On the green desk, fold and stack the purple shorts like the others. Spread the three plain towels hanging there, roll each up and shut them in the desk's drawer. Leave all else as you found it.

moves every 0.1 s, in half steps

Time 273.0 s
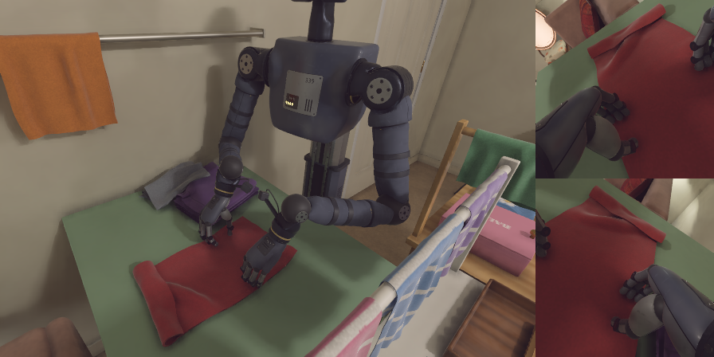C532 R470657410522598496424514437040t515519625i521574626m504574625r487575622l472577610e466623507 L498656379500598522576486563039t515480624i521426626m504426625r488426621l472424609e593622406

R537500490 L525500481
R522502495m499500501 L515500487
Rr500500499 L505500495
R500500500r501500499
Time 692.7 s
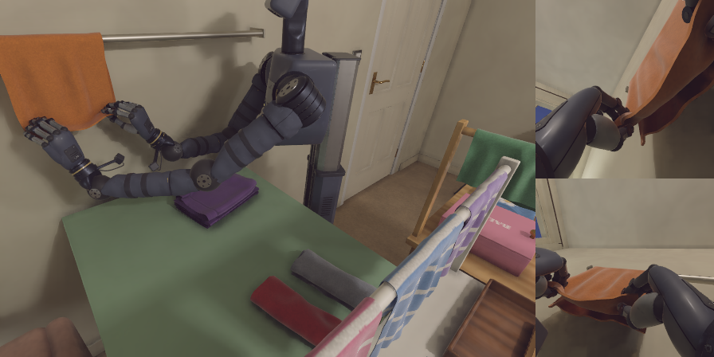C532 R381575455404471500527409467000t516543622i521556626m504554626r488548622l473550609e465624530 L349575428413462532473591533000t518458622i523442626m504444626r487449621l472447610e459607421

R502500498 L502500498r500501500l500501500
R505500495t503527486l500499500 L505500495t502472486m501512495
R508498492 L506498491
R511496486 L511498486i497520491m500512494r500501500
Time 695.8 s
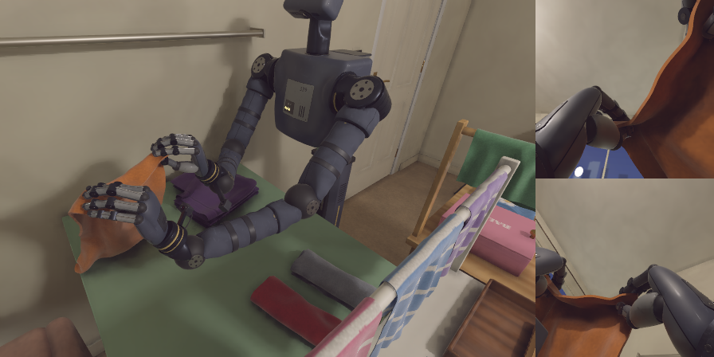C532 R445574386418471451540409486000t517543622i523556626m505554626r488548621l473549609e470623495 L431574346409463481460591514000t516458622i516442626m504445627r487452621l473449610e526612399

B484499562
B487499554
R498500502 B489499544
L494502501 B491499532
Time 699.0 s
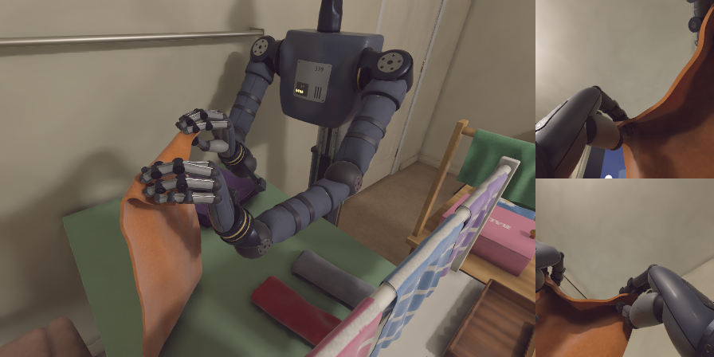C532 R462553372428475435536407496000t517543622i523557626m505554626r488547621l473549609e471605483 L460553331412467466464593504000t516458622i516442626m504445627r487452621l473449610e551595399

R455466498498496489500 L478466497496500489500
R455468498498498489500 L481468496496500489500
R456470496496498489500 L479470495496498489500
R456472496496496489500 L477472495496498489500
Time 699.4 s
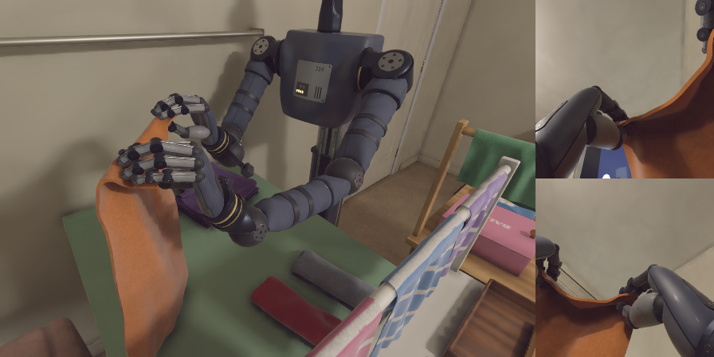C532 R452546371428480434528404499000t517543622i523556626m505554626r488547621l473549609e468603481 L455546330409474466472596501000t516458622i516442626m504445627r487452621l473449610e550591396

R454476496496496489500 L479474495496500489500
R456478494498496489500 L479478495498500489500
R458482495498496489500 L479480495498498489500
R458484495496496489500 L479484495496498489500
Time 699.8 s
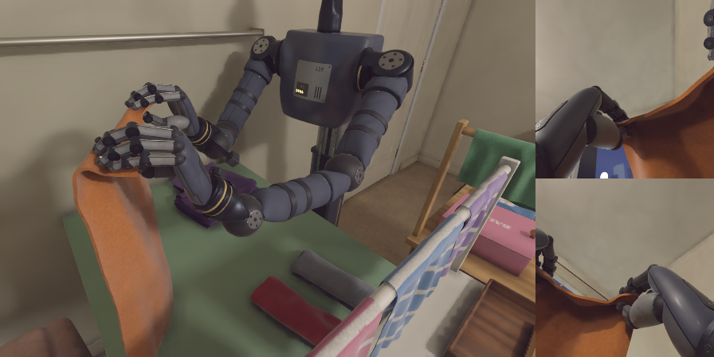C532 R442542370428485432520402502000t517543622i523556626m505554626r488547621l473549609e465600479 L450542329408481466480598499000t516458623i516442626m504445627r487452621l473449610e548586393

R459488493496496489500 L479488495496500489500
R459492491498498489500 L479492495496500489500
R461494491500498490500 L479496495500498490500
R461498491504496491500 L480496497502496492500
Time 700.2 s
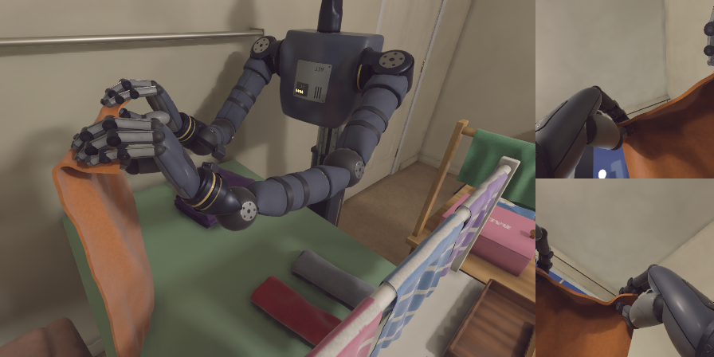C532 R433541368429490430511401503000t517543622i523556626m505554626r488547621l473549609e463597478 L445541327407488466488599497000t516458623i516442626m504445627r487452621l473449610e547582391

R461498493504496493500 L480498497504496493500
R461498491504496493500 L478498497504496491500
R459498491504496493500 L478498497504496491500
R461498491504496493500 L478498497506496493500
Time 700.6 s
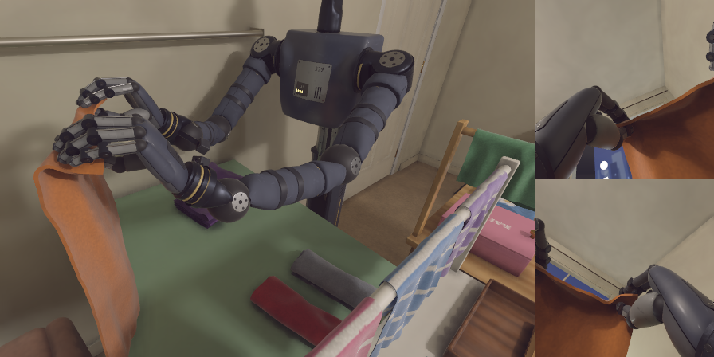C532 R424541366431496428506400500000t517543622i523556626m505554626r488547621l473549609e459594477 L440541326407495462494600500000t516458623i516442626m504445627r487452621l473449610e545580391

R463500490504496491500 L478498497506496493500
R463498490504496491500 L481496496504496493500
R461496489506496493500 L481496496504496493500
R463498490506496493500 L480498497504496491500
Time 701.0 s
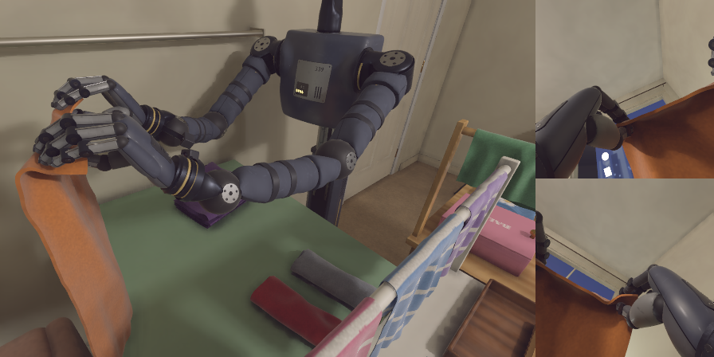C532 R416541363433503426500400496000t516543622i523556626m505554626r488547621l473549609e457590476 L436541325408502460500600504000t516458623i516442626m504445627r487452621l473449610e541577392

R463498490504496493500 L480498497504496491500
R464498488504496493500 L480498497504496493500
R464498488504498493500 L480498497504496493500
R464498488504496491500 L481498496504496493500
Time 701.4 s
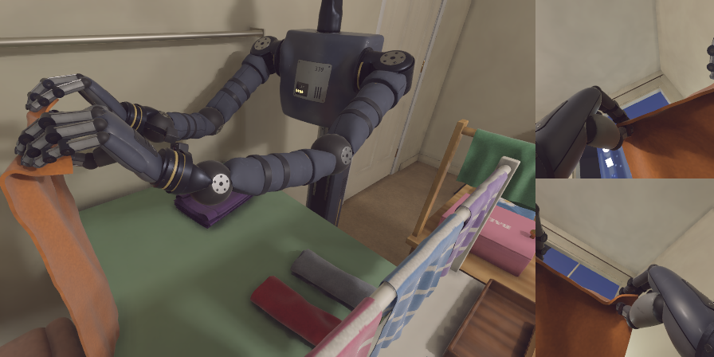C532 R407541360436509424494400493000t516543622i523556626m505554626r488547621l473549609e454586474 L431541324410508457506600506000t516458623i516442626m504445627r487452621l473449610e539573392

R466498486504496491500 L481498496504496493500
R466498486506496493500 L480498497506496491500
R466498486506496493500 L480496497506496491500
R468498489504498493500 L482498498504496493500
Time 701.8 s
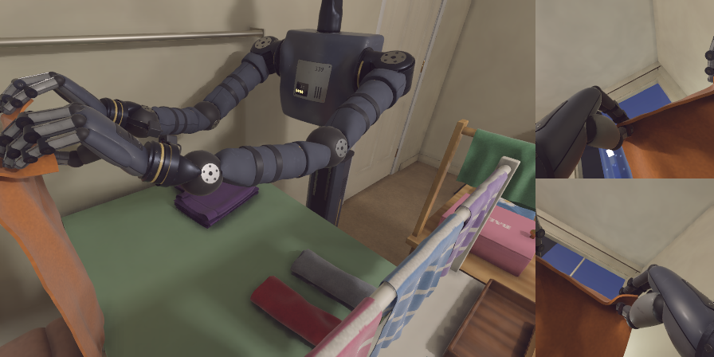C532 R400541357439516423488401490000t516543622i523556626m505554626r488547621l473549609e452580472 L427541324412516455512599511000t516458623i516442626m504445627r487452621l473449610e535569393

R481498492 L488498499
R497498497500498498500
R502500500
hold
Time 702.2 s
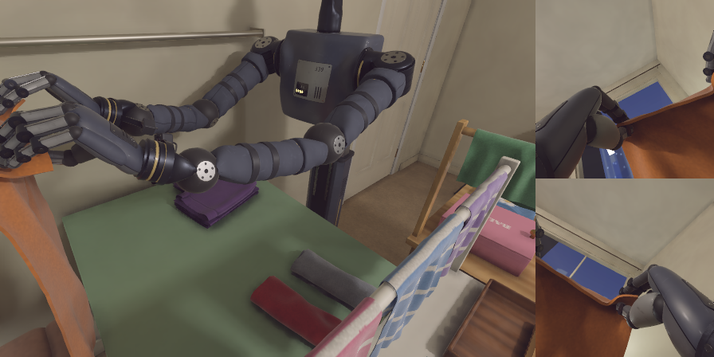C532 R398541356440517422487402489000t516543622i523556626m505554626r488547621l473549609e451578471 L426541323413517454513599511000t516458623i516442626m504445627r487452621l473449610e534567393

hold
hold
hold
hold
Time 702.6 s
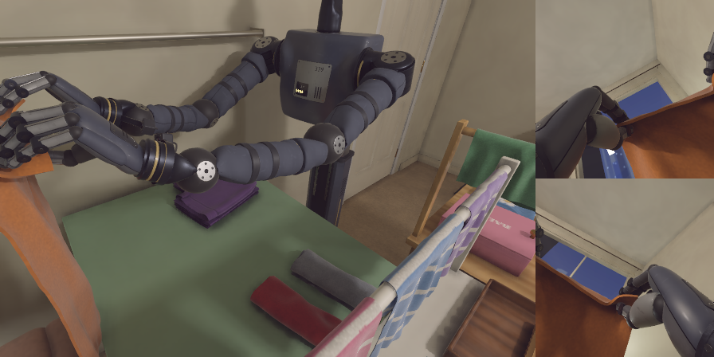C532 R398541356440517422487402489000t516543622i523556626m505554626r488547621l473549609e451578471 L425541323413517454513599511000t516458623i516442626m504445627r487452621l473449610e534567393

R504510501502500498500 L504508501502500498500
R505520503503500497500 L505518503503500495500
R507522506503500495500 L509524506503500495500
R508522508503502495500 L511524507503500497500
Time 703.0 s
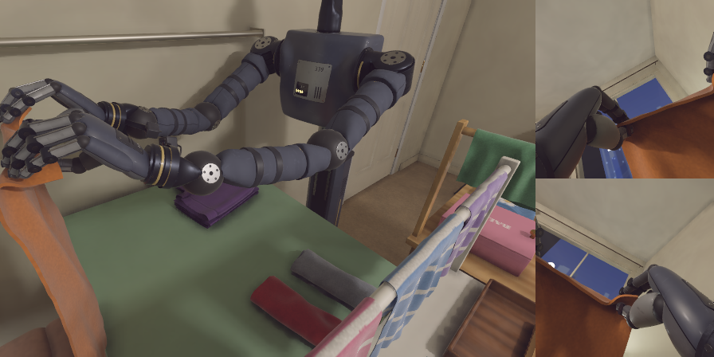C532 R399545357440521423484402487000t516543622i523556626m505554626r488547621l473549609e452581472 L427545324413520455516598513000t516458623i516442626m504445627r487452621l473449610e536571393

R510526509505500495500i497479491 L510526509505500497500
R512526511505500497500 L510526510505500495500
R511528513506500493500e502520517 L512528511506500491500
R513528513507500489500t504528485m500489494e493514521 L514528511509500490500
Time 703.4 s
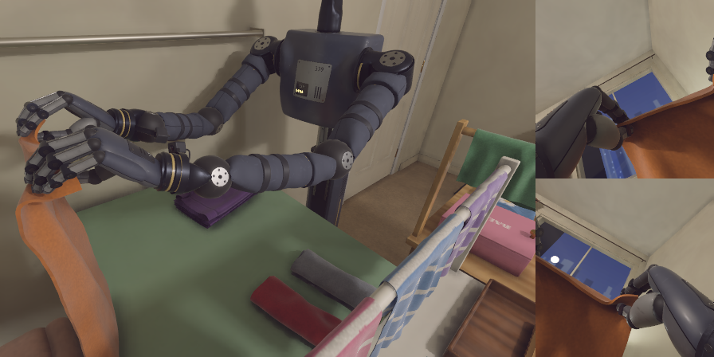C532 R402552359441527424479404483000t515543622i520556626m504553626r488547621l473549609e454586474 L429552326415527456521596518000t516458623i516442626m504445626r487452621l473449610e540577393

R517528514509500490500e491514521 L517528514509500490500
R517532514510500490500e495516521 L519530517509500490500
R519534517509500490500i500478490e497518522 L521532517509500490500
R522532519509500490500 L523534517509500490500
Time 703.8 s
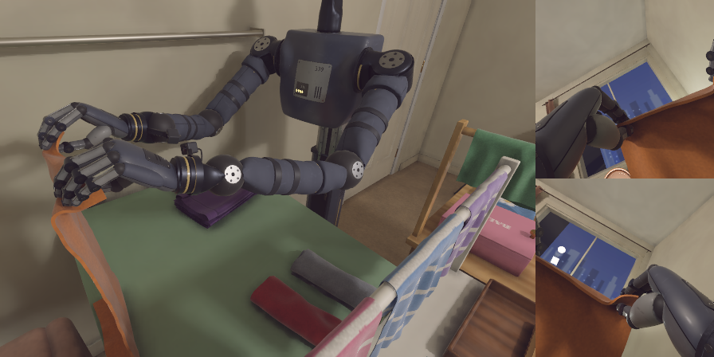C532 R406559363444536426471407476000t515543622i520556626m503553625r488547621l473549609e452590479 L434559330417537458529593524000t516458623i516443625m504445626r487452621l473449610e547584392

R524534520510500490500 L524534520509500490500
R526534520509500490500 L524534522509502490500t504470484l500501500
R527536525509500488500 L527536525509502490500
R529536525509500490500 L531538526509500490500
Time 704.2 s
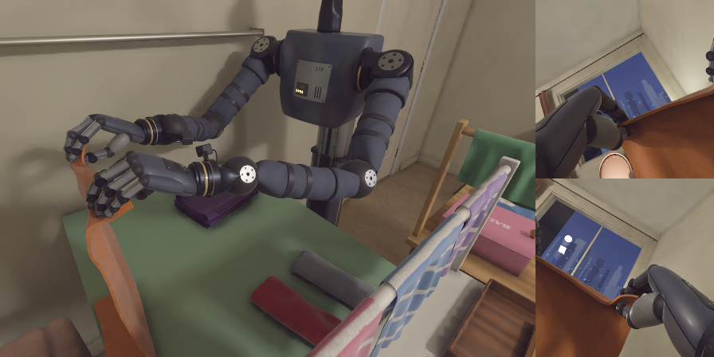C532 R412568368447546429464412470000t515543622i520556626m503553625r488547621l473549609e452594485 L440568335420546461536588530000t516458623i516443625m504445626r487452621l473450610e556589391

R533538526509500490500 L531540528509500490500
R533540528510500490500 L533538528510500490500
R534540530510500490500 L534540530511500488500
R536542531509500488500 L536542533509500488500m500512494
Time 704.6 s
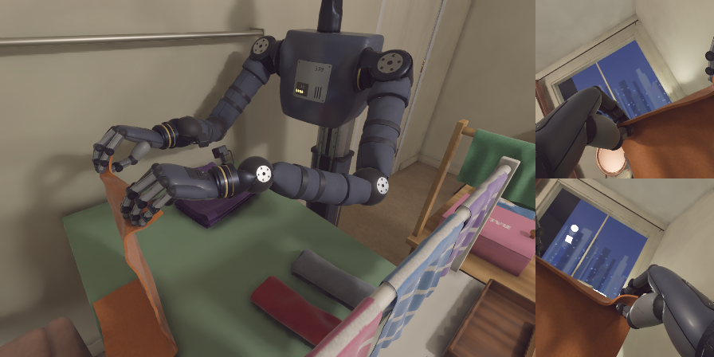C532 R420577374451555432457417464000t515543622i520556626m503553625r488547621l473549609e454599491 L447577342425555464543582536000t516458623i516443625m504446626r487452621l473450610e565595392

R539544534509500488500 L539544534509500490500
R541544536509500490500 L541544534509500490500
R541546536509500490500 L541544536509502490500i504521491
R543546536510500490500 L543546536509502490500m502511494
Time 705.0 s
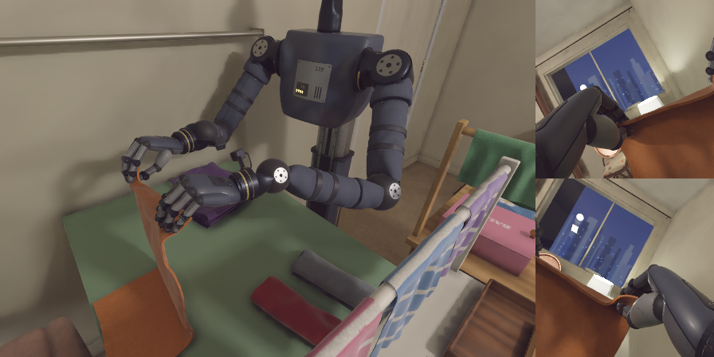C532 R429588383456563436450424459000t515543622i520556626m503552625r488547621l473549609e458606498 L457587350429563468550576541000t516458623i516443625m503447626r487452621l473450610e575601395

R544548539510500490500 L544550539509500490500e550518514
R546550539509500490500 L546550539509500488500
R550552542509500490500 L548550542511500488500
R548548540509500490500 L546548541510500490500
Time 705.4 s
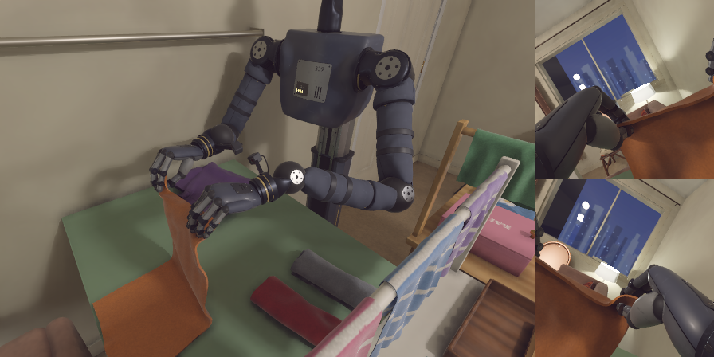C532 R440599392462571441444431454000t515543622i520556626m503552625r488547621l473549609e464611506 L468599359435571473556569547000t516459623i516443625m504447626r487452621l473450610e586605399

R529528525506500493500 L529530525
hold
hold
R497502497
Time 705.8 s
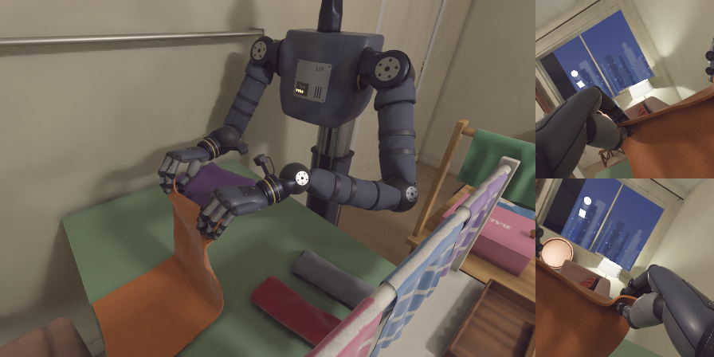C532 R443602394463573442443433452000t515543622i520556626m503552625r488547621l473549609e466613509 L470602361436572474557567548000t516459623i516443625m504447626r487452621l473450610e590607401

hold
hold
L502498502
R502498500
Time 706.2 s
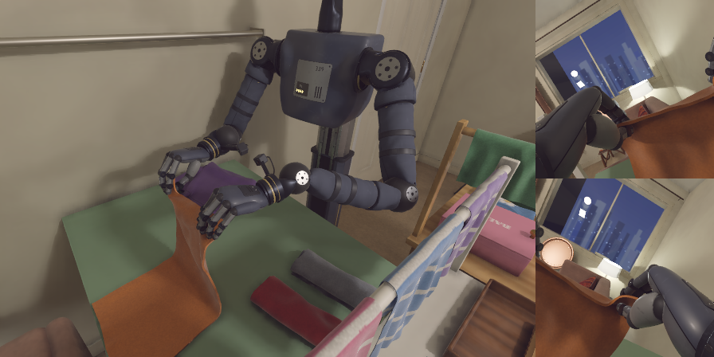C532 R443602394463572442443433452000t515543622i520556626m503552625r488547621l473549609e466613509 L470601361436572474557567548000t516459623i516443625m504447626r487452621l473450610e590606401

L502500500
hold
hold
hold
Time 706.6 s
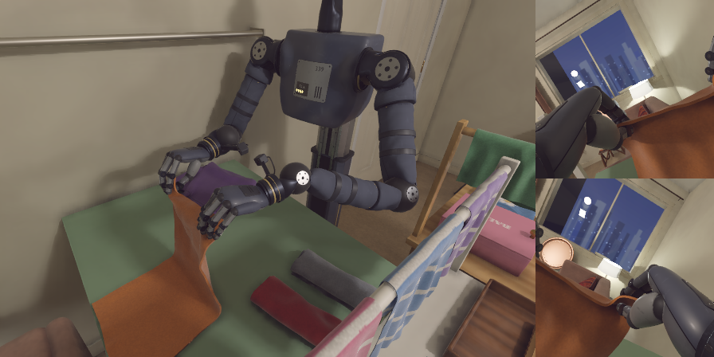C532 R443601394463572442443433452000t515543622i520556626m503552625r488547621l473549609e466613509 L470601361436572474557567548000t516459623i516443625m504447626r487452621l473450610e591606401

hold
hold
hold
hold
hold
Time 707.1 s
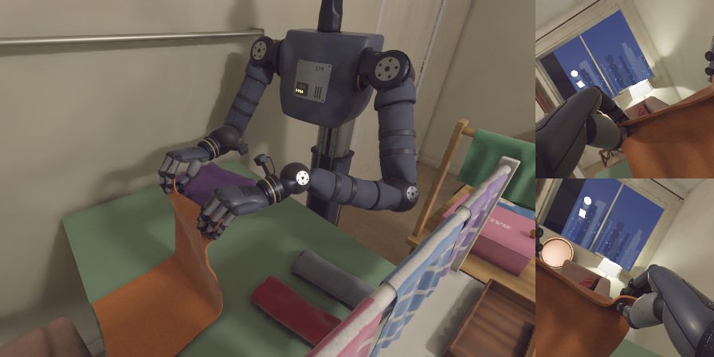C532 R443602394463573442443433452000t515543622i520556626m503552625r488547621l473549609e466613509 L470602361436572474557567548000t516459623i516443625m504447626r487452621l473450610e591606401

hold
hold
hold
hold
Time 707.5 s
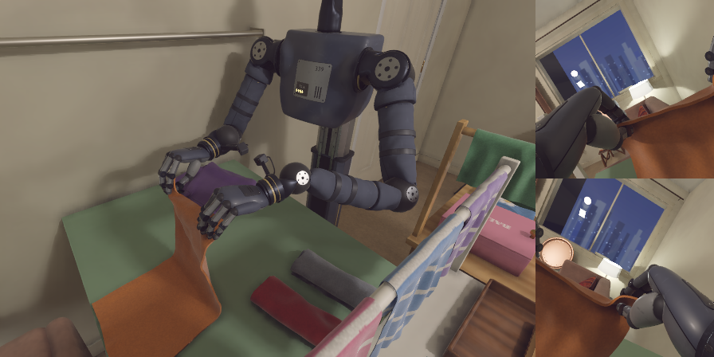C532 R443602394463573442443433452000t515543622i520556626m503552625r488547621l473549609e466613509 L470602361436572474557567548000t516459623i516443625m504447626r487452621l473450610e591606401

hold
hold
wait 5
R515522514505500495500 L517522514506498493500
R531546528511498488500e509510525 L534546530509498488500
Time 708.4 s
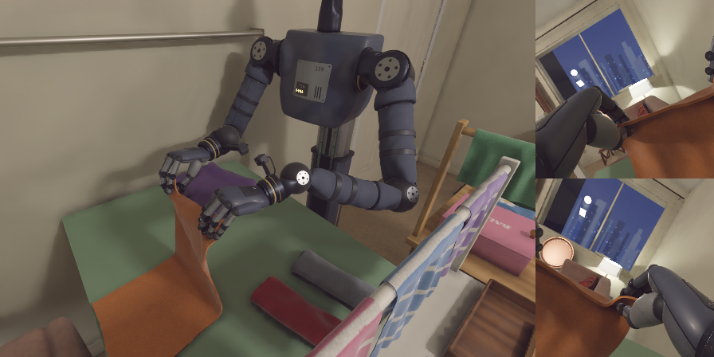C532 R444604395464574443442435451000t515543622i520556626m503552625r488547621l473549609e467614510 L472604362438574475558565549000t516459623i516443625m504447626r487452621l473450610e592607401

R538552533513498487500e510510529 L541552536511498486500
R536548531513498487500e515510526 L539550534511498486500
R536550529513498487500e515510524 L536550531511498486500
R535548528513498487500 L534548530514498485500
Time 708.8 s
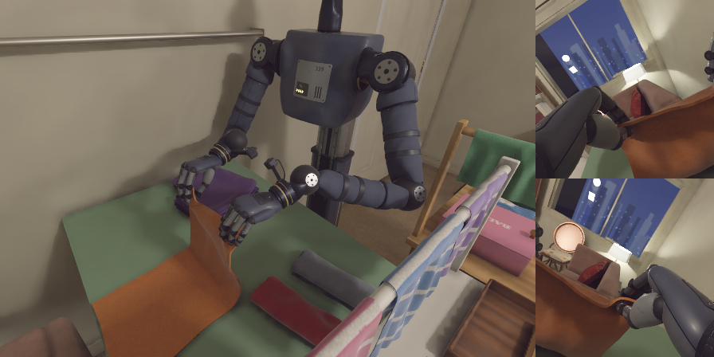C532 R453615402473582450437446444000t515542622i520556626m503552625r488547621l473549609e470616516 L481615370446582481563555555000t516459623i516443625m504447626r487452621l473450610e600609406

R533546528513498487500m502490495 L534546530514498485500
R531544528513498487500 L535546528511498486500
R531542526513498487500 L535542528511498486500
R531542526513498489500 L533540528511498486500
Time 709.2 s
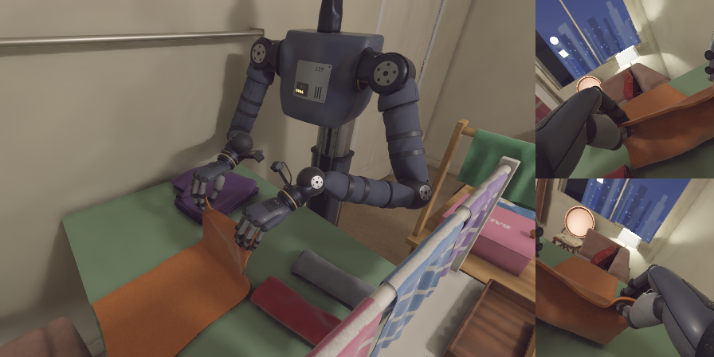C532 R460626408483589458433459439000t515542622i520556626m504553625r488547621l473549609e473618520 L489626377456589488567542561000t516459623i516443625m504447626r487452621l473450610e605610409

R529542525513498487500 L531540528511498486500
R528538523513498487500 L531540526511496486500
R528536523511498486500e505500513 L531536526511496486500
R528534523511498486500e503500513 L529534525512498484500
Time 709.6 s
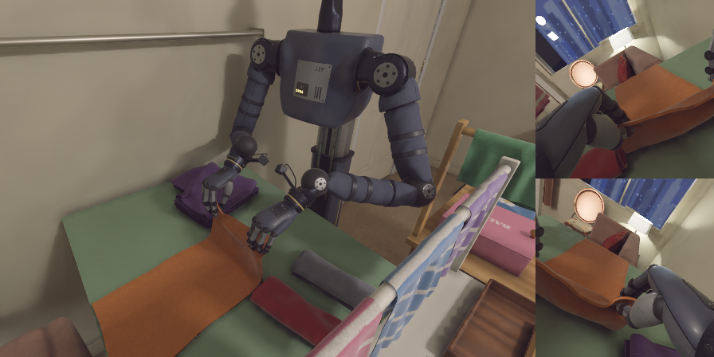C532 R467635414493594467430471434000t515542622i520556626m504553625r488547621l473549609e476619524 L496635383465594495570529566000t516459623i516443625m504447626r487452621l473450610e609610412

R526534522513498487500 L528532523512498484500
R524532522513498489500 L526532522511498486500
R524530520510498490500 L525532524510498490500e516496502
R524528520508498492500 L525530524510498492500e518496504
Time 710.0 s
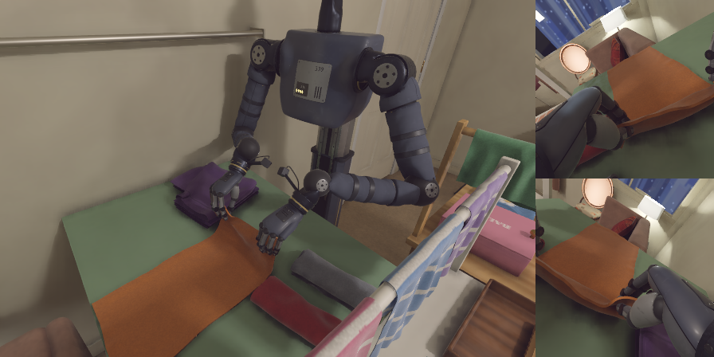C532 R473642419502597475429484431000t515542622i520555626m504553625r488547621l473549609e477619526 L503642388475597503571516569000t516459623i516443625m504447626r487452621l473450610e612610413

R522528521508498492500 L526526522508498492500
R520526521508498492500 L524526522508498492500
R520526521508498492500 L522526521508500492500
R520524521508498492500 L522524521508500492500
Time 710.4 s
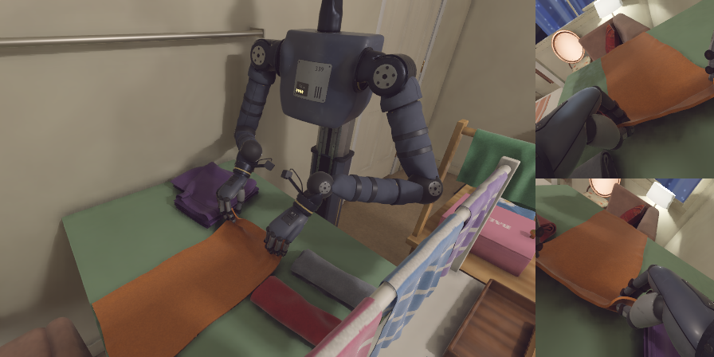C532 R478648424509598481429492430000t515542622i520555626m504553625r488547621l473549609e479619529 L508648394481598509571507570000t516459623i516443625m504447626r487452621l473450610e616609415

R518522519508498494500 L520522521508498492500
R518522519508498494500 L518522521508498492500
R516520520508498492500 L518520521508498494500
R512516517508498492500 L516518520506498493500
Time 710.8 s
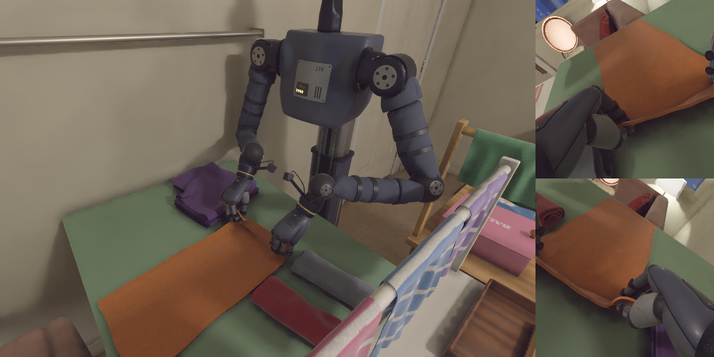C532 R482653429514598487430501428000t515542622i520555626m504553625r488547621l473549609e481620532 L513653398487598514570499571000t516459623i516443625m504447626r487452621l473450610e617610417

R508510510 L509510512
L503502503502500498500
hold
hold
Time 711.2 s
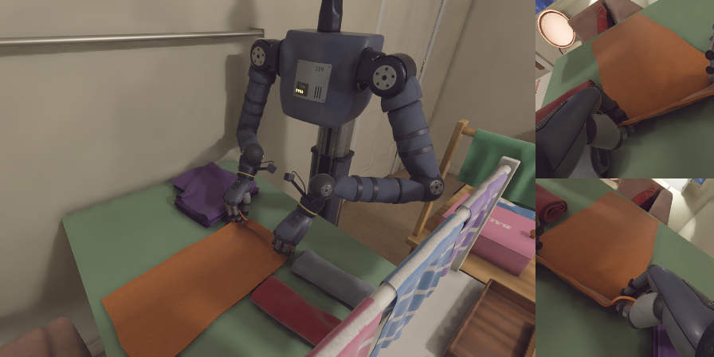C532 R483654430516598489431503428000t515542622i520555626m504553625r488547621l473549609e481620533 L514654400488598516570497572000t516459623i516443625m504447626r487452621l473450610e618610417

hold
hold
hold
R500500498 L498502500
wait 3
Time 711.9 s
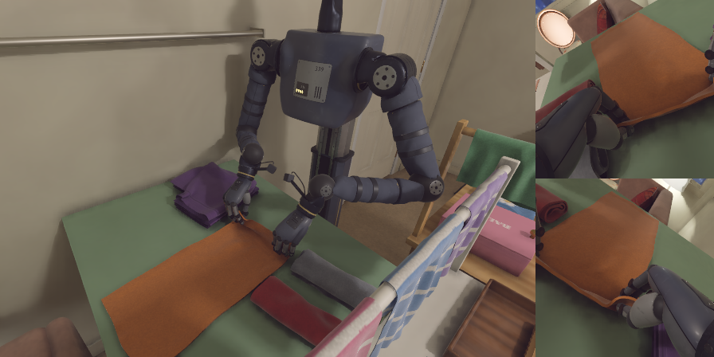C532 R483654430516598489431503428000t515542622i520555626m504553625r488547621l473549609e481620532 L514655400489598516570496572000t516459623i516443625m504447626r487452621l473450610e618610417

R502500502502500498500i499479491 L502498502500500498500
R505500503505502497500t503522490i499484493m500493496r499502500l499502500 L503498503503500497500t502476489i503517493m501507496r500498500l499498500
R505498503505502497500t501506498i500495498m500501499r499508500l499505500 L503500505505500497500t500493497i504507497m500499498r500492501l500494500
R505498503503500497500t500495501i501502499m500505500r500507499l500510500 L505500503503502497500t499504501i503501500m500495500r500490500l500490500
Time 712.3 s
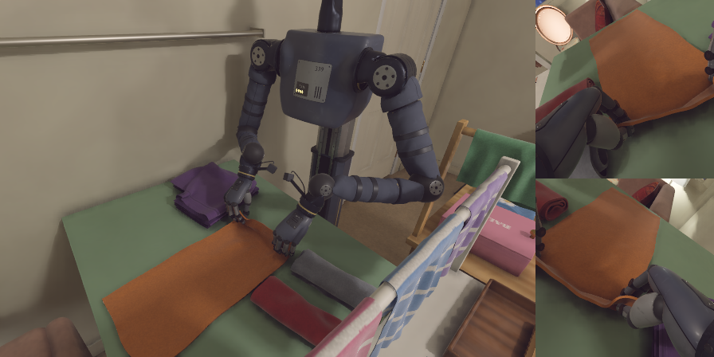C532 R485654430518598492430507429000t515542623i521556626m504554625r487552621l472553609e481620531 L515655401491598518570493571000t517459623i519443625m504445625r487447622l473446609e617610417

R505498503503500497500t500487502i501508499m500511500r500510500l500514500 L505498503503502497500t498511501i503493500m500491500r500487500l500486500
R505500505505502497500t500490502i500504499m500506500l500506500 L503498503505500495500t497510501i503496500m500494500r500494500l500492500
R505498503505502495500t500488501i500509500m500509500r500510501l500508500 L503498503505500495500t499512501i502491500m500491500r500492500l500491500
R506498501t500495500i500504500m500504500 L503498503503502497500t500504500i501497500m500497500r500497500l500497500
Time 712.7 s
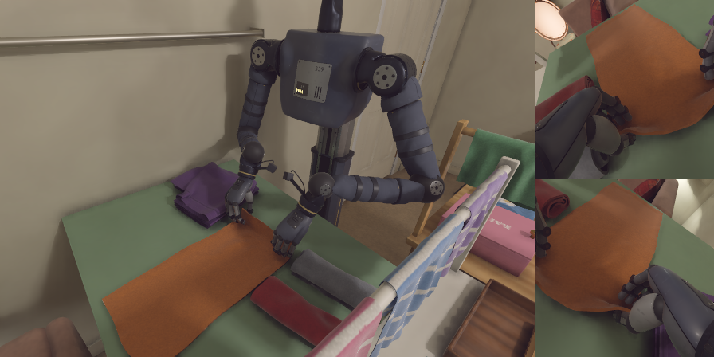C532 R486654431521598494430511430020t515529624i521564625m504564625r487562622l472564609e482620531 L516654401494598521570489570021t515472624i522436625m504435625r487436621l473434610e617609416

R505498503503500497500t500493500i500507500m500507500r500509500l500509500 L503498503503502497500t500506500i500493500m500494500r500492500l500493500
R507498504505500495500t500497500i500503500m500503500r500505500l500505500 L503498505505500497500t500502500i499497500m500497500r500496500l500496500
R505496503t500494500i500506500m500506500r500507500l500507500e495500495 L505498505505500497500t500506500i499493500m500493500r500493500l500493500
R505498503503500497500t500497500i500503500m500503500r500504500l501504500e494498499 L505498503503500497500t500503500i500497500m500497500r500497500l500497500
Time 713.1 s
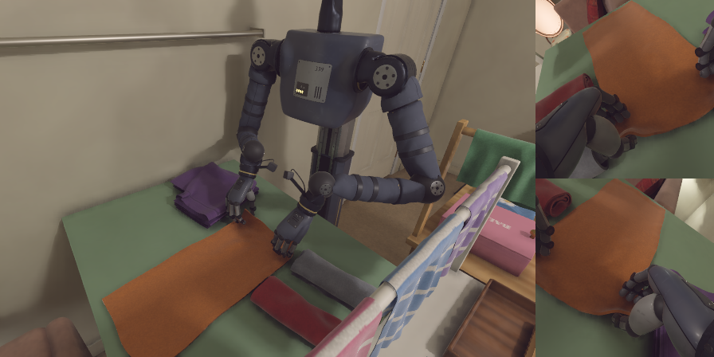C532 R487654432524597497430515430032t515523624i521570625m504570625r487571622l472573609e482620530 L517654402496597524570485570031t515476624i521430625m504430625r487429622l472427610e617609415

R505498505503500497500t500494500i500506500m500506500r500506500l500506500 L503498505503500497500t500507500i500494500m500494500r500494500l500494500
R505498505503500497500t500496500m500503500 L503498507505500497500t500504500i500497500m500497500r500497500l500497500
R507498506503500497500t500493500i500506500m500506500r500506500l500506500 L505498505505500497500t500507500i500494500m500493500r500494500l500493500
R507498504503502497500t500496500i500503500m500503500r500503500l500503500 L505496503503500497500t500503500i500497500m500497500r500497500l500497500
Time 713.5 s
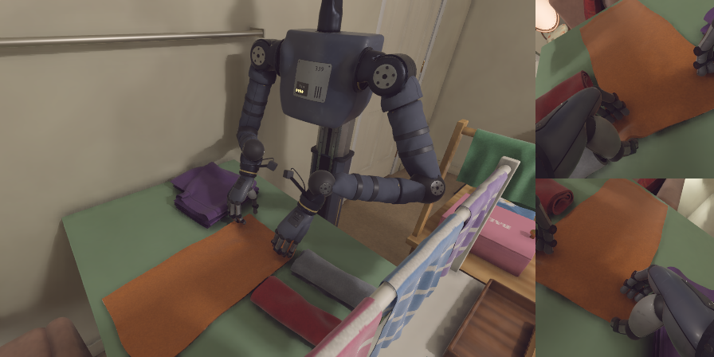C532 R489653433526596499430518430044t515517624i521576625m504576625r487577622l472579609e482620530 L518653404499596527570482569044t515483624i521424625m504423625r487423622l472421610e616609414

R505498503503502497500t500494500i500506500m500506500r500506500l500506500 L505496505503500497500t500506500i500494500m500494500r500494500l500494500
R503496503503500495500t500497500i500503500m500503500r500503500l500503500 L503496507504500499500t501503500i500497500m500497500r500497500l500497500
R503496503t500494500i500506500m500506500r500506500l500506500 L503496505504500499500t501507500i500493500m500494500r500493500l500495500
R503496503503500497500t500497500i500503500m500503500r500503500l500503500 L503496505503500497500t500503500i500497500m500497500r501497500l500498499
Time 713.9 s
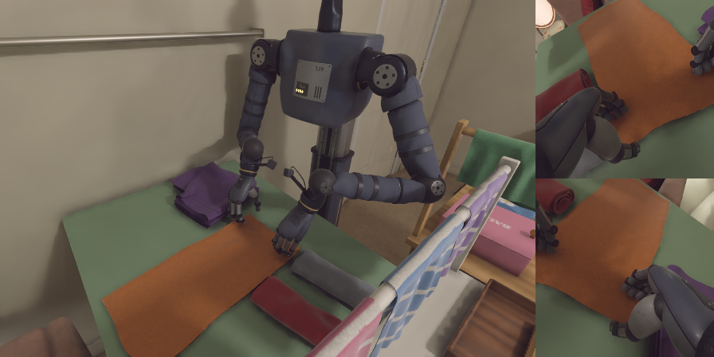C532 R490652434529596501431522431055t515512624i521582625m504582625r487583622l472585610e482620529 L519652405500596529569479569055t515488624i521418625m504418625r487417622l472415610e616609414

R503496503503500497500t500493500i500506500m500507500r500506500l501503500 L501496504503500497500t500507500i500493500m500494500r501493500l500494499
R502494500501500496500 L499496504m500495500
R500492498498500500500l501502500 L498492502
R500490498495500503500l500503500 L496488499499500504500i500499500
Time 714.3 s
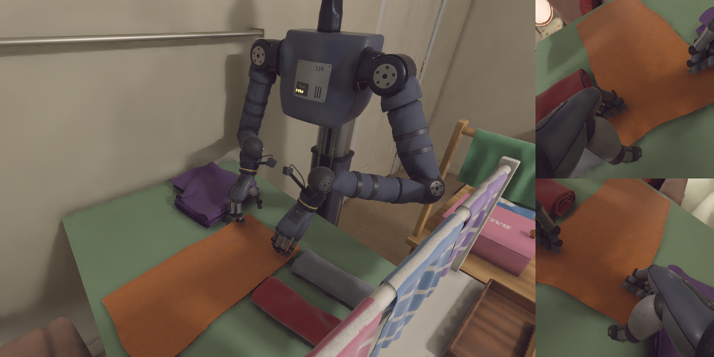C532 R490651434530595500431522431065t515506624i521587625m504587625r487587622l473588609e482620529 L518651405501595530569477569066t515493624i521413625m504413625r488412622l472410609e616609413

R499486496495500503500 L494486499497500505500
R497482493495500503500 L494482499497498505500
R496478491495500503500 L490478498496498507500
R496476489495500505500 L489476495496500507500
